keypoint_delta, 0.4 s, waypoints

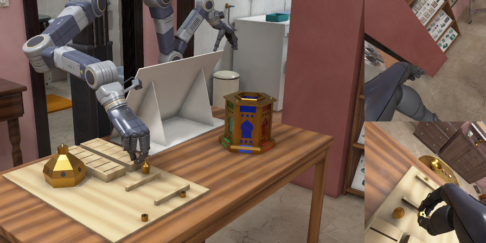R -117 483 1097, -1 100 0, 74 0 -67, 6, tips 16 36 124, 23 57 126, 6 57 125, -10 41 58, -22 40 52. L 213 382 2180, 0 100 0, -88 0 -47, 96, tips 15 12 123, 21 -106 124, 4 -106 125, -13 -107 122, -28 -104 102. Base. Camera 553, 0 33 94, 100 -1 0

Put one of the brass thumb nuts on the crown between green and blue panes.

R500495500506500496497500504t502519493i499490496m500492497r500501499l501500500 L499495499501501503502500501 B500500500
